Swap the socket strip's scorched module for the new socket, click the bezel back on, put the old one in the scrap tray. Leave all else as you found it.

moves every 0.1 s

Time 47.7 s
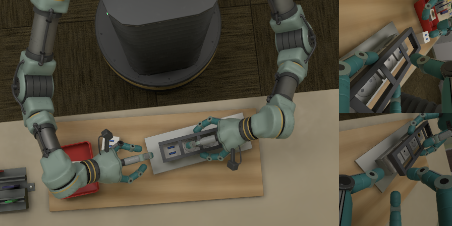C585 R482808244577560520551460424040t500472647i524514647m476514647e409799292 L519812254424562480440421485058t500534647i533481647m466480647e586806325

L501509500
L500513501
L500513501
L500512502
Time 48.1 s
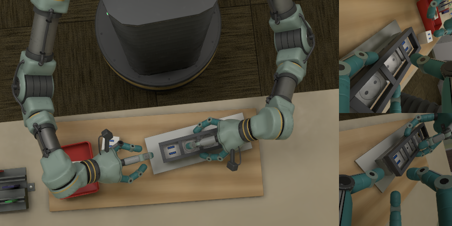C585 R482808244577560520551460424040t500472647i524514647m476514647e409799292 L519815253423561481441421484058t500534647i533481647m466480647e586808326

L500511501
hold
L500503501
Lm545506480
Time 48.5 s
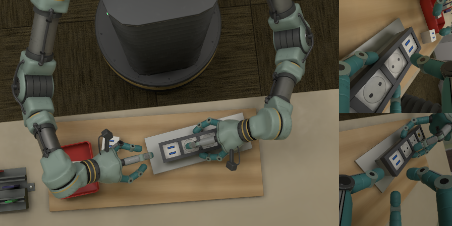C585 R482808244577560520551460424040t500472647i524514647m476514647e409799292 L519819253423561480441421484058t500534647i533481647m466481647e586809327

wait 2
Lt500509500i462500484m538501484
Lt500515500i468496487m533497487
Li469495487m532496487
Li471495488m530497488
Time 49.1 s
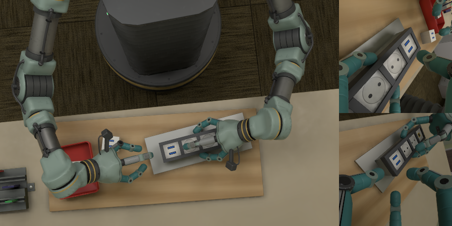C585 R482808244578560520551460424040t500472647i524514647m476514647e409799292 L519819253423561480441421484069t500546647i533478646m466478646e585809327

L502501501501499500500i472496490m529497490
Lt500501500i474496491m527498491
Li475496492m526498492
Li477496493m524498493
Li478495494m523497494
Li479495495m522497494
Li481495496m520497495
Li483494497m519496496
Li484494497m517496496
Li485494498m516496497
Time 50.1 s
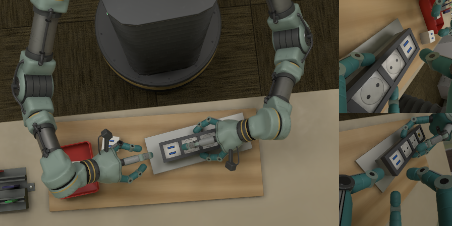C585 R482808244578560520551460424040t500472647i524514647m476514647e409799292 L519818253423561480442421484073t500549647i535476646m465476646e585809327

Li487494498m514496497
Li488494498m513496498
Li490493499m511496498
Li492493499m510495499
Li493493499m509495499
Li494493500m507495500
Li496493500m506495500
Li497493500m505495500
Li499493500m503495500
Li500493500m502495500
Li500493500m500495500
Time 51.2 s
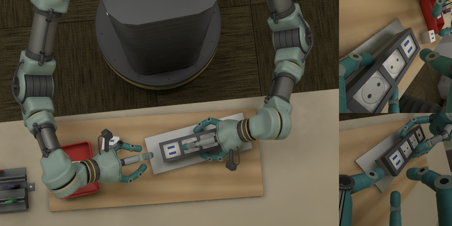C585 R482808244578560520551460424040t500472647i524514647m476514647e409799292 L519819253423561480441421483077t500549647i536471647m464475647e585809327

Li502497500
Li503500500m499496499
Li505505500m499496499
Li505506500m498497499
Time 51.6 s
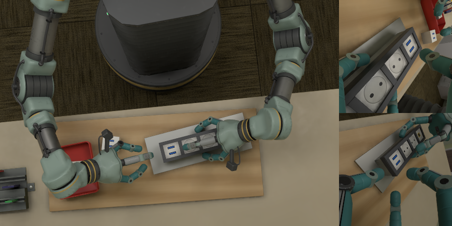C585 R482808244577560520551460424040t500472647i524514647m476514647e409799292 L520819253423561480441421483081t500549647i538470647m463471646e586809327

Li504505500m496502500
Lm495505501
Lm496505501
Li501501500m498503500
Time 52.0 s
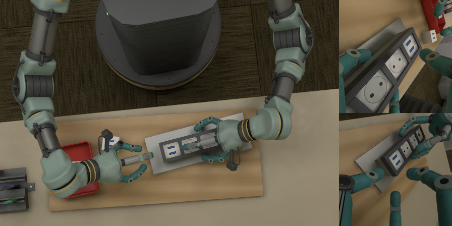C585 R482808244577560520551460424040t500472647i524514647m476514647e409799292 L520819253423561480441421483082t500549647i542475647m459473646e586809327

hold
L500495501
L500488501
L500481501
L500477502
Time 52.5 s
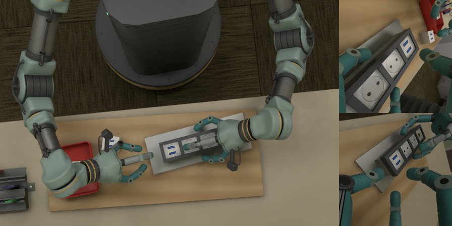C585 R482808244577560520551460424040t500472647i524514647m476514647e409799292 L520817253423561480441421483082t500549647i542476647m458475646e586808326

L500480502
hold
L500495501
hold
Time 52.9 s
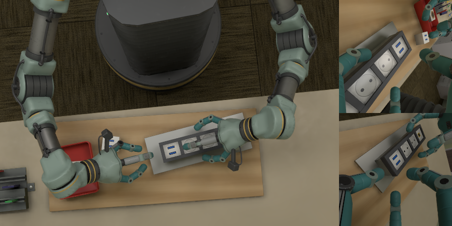C585 R482808244577560520551460424040t500472647i524514647m476514647e409799292 L519812253423561480441421483082t500549647i543476647m458475646e587805325

hold
R507500503 L505499503t500492500i493504500m507505500
R513501505 L511499504t500488500i490506500m510507500
R519503506 L516500505499500500500t500488500i490506500m510506500e506501506
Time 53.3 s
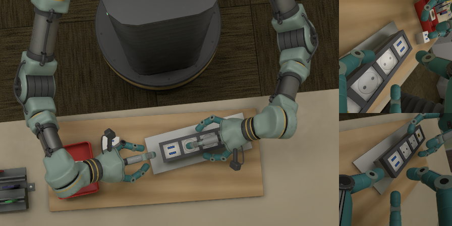C585 R484808244578560520551460424040t500472647i524514647m476514647e410799292 L521812254423561480441421483066t500540647i536479647m464480646e588805326

R520503507 L517500506t500488500i489506500m510506500
R520504506 L517500506t500489500i490506500m510506500
R519503506 L516500506t500491498i489506497m510506498
R519503506 L516500505500500501500t500497500i497501500m502501500
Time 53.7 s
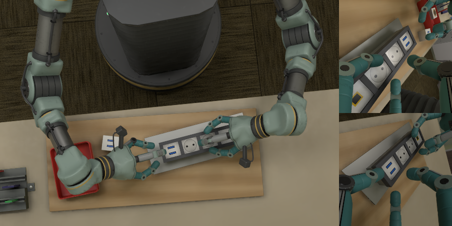C585 R491810246577560520551460424040t500472647i524514647m476514647e414801292 L527812256423561480441421484041t500528646i524486646m475486646e591806328

R519503507 L516500505t500494498i493504498m506504498
R519503507 L516500505t500485494i482510492m517510492
R519503507e517506500 L517500506t500497499i496503499m504502499
R519503506e517506500 L516500506t500505502i505497502m496497502
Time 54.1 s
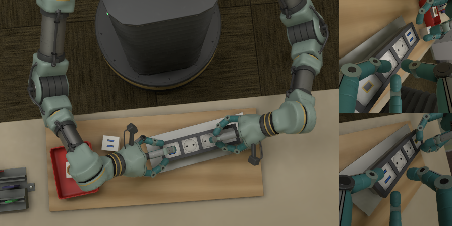C585 R497811248577560520551460424040t500472647i524514647m476514647e418803292 L532813257423560480442420484018t500518642i513492642m486492642e594805331

R519503506e517506500 L516500506499501500500t500510504m490494505
R515505505e514505500 L516501505
R512506505500500501500 L514502505
R506508503 L509504503
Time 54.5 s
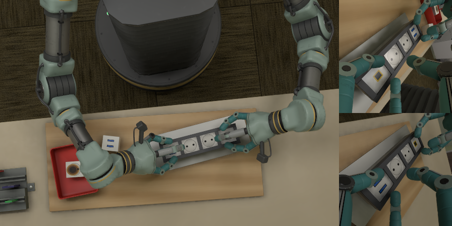C585 R503814249577560520551460424040t500472647i524514647m476514647e423805293 L538813258422560480442420485039t500528646i523486646m476486646e598805334

R503509502 L504507502
R500510501 L501509501
R499510501 L499510501
L499510501
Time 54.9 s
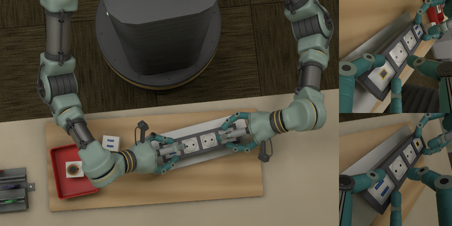C585 R504816250577560520551460424039t500474646i524514647m476515647e423806293 L539816259422560480442420485039t500528646i524488646m476488646e598805335

R499509500 L499512501
Rt500496501 L498512500i500496501m499496501
R500508499t500495502m498498500 Lm498494502
Rm498497500 Li501493502m498493502
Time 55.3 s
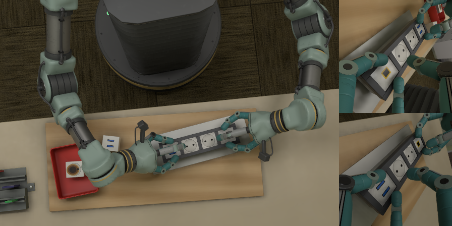C585 R503816250577560521551461423038t500475645i524514647m477515646e424806293 L540817259422560479442420485036t500528646i524492645m476493645e598806335

R500506499t500494502 L497506500i502492503m497492503
R500498499t500494503m497497501 L497498500i503491503m497491503
R500490500t500494503 L497488500i503490503m497490503e498498495
R500481500t500494503 L497478500i503489503m497489503
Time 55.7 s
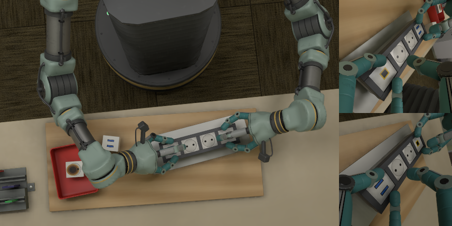C585 R504815249577561521551461423041t500470648i524514647m475513647e424806293 L539816258423560480442420485040t500528646i524487647m475487647e598805335

R499475502 L498472501i503490502m498489502
R499478502t500501499m501501500 L499476502i500498500m501498500
Rt500503499 Li499503499m502503499
Rt500503499 L499495502i499505498m502505498
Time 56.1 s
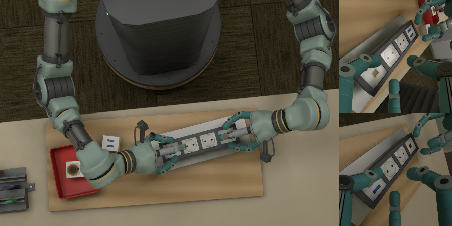C585 R504809249577561520551461424041t500470647i524514647m475513647e422802291 L539809259423560480442420485044t500528646i525483647m475483648e599803333

Rt500502499m501501499 Li499504499m501504499
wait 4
L499499501
hold
hold
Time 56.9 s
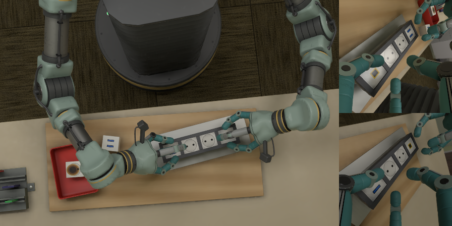C585 R504809249577561520551461424040t500472647i524514647m476514646e422802291 L539809259423560480442420485041t500528646i525486647m475486647e599803333

R487495498t500492500i507504500m492504500 L508493504t500509500i507496500m493496500
R474491495t500485500i513508500m486508500e487495500 L518487506t500515500i513492500m487493500
R458487491 L530480509i512493500m488493500
R451485489 L536477511
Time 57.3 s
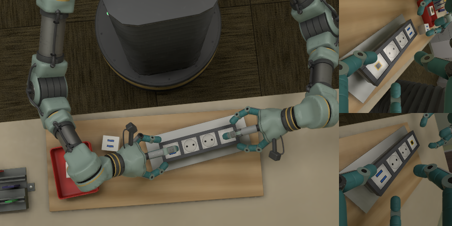C585 R494807247577561520551461424067t500458647i535520647m464521646e418801291 L546805260423560480442420485067t500542647i536479647m464480647e602801334

R452485489500500499500m497502500 L536477511
R459487490 L531480510
R474492494 L519487507
R487495498
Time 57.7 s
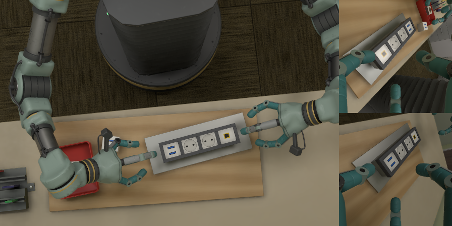C585 R481803244577560520551460424070t500457647i537522647m463522646e408796291 L556800263423560480442420485070t500543647i537478647m463479647e609795338

L502497502
hold
R500499501
hold
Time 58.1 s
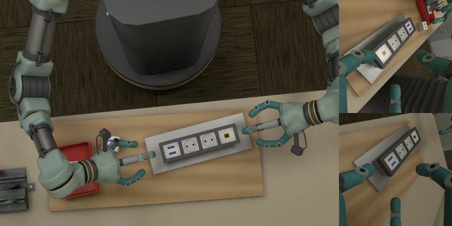C585 R481803244577560520551460424070t500457647i537522647m463522646e408795291 L556799263422560480442420485070t500543647i537478647m463479647e609795338

hold
hold
hold
hold
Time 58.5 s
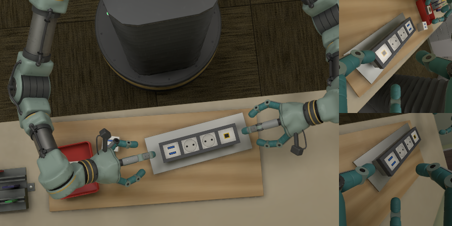C585 R481803244577560520551460424070t500457647i537522647m463522646e408795291 L556799263423560480442420485070t500543647i537478647m463479647e609794338

done
